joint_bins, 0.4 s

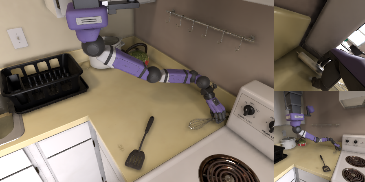R joints 5 50 39 62 -47 6, 656 -239 18, 9 -7 -99, 32 -94 10, 45, tips 15 17 122, 21 78 123, 4 78 123, -12 78 120, -27 80 107. Torso joints 415. Base. Camera 10 -922 850, 18 77 -61, 97 -23 -1

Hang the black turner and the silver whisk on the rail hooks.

127 134 118 130 129 126 89 128 133 128 128 122 128 128 122 128 128 123 128 128 123 129 128 128 128 128
